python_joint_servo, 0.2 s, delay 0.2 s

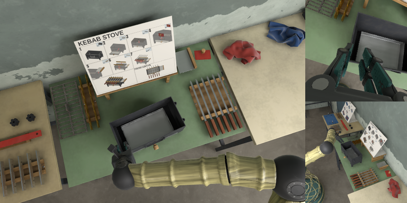R joints 126 17 66 111 90 64 85, 703 114 221, 47 5 -88, 14 -99 2, 26. Torso joints 529. Base. Camera 590 13 1221, 28 -7 -96, -23 -97 0
arm.servo_j([2.202, 0.292, 1.145, 1.931, 1.566, 1.113, 1.480])
arm.gripper.move(0.026)
torso.move(0.529)
base.move(0.000, 0.000, 0.000)

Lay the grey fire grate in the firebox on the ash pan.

arm.servo_j([2.181, 0.225, 1.155, 1.825, 1.578, 1.114, 1.461])
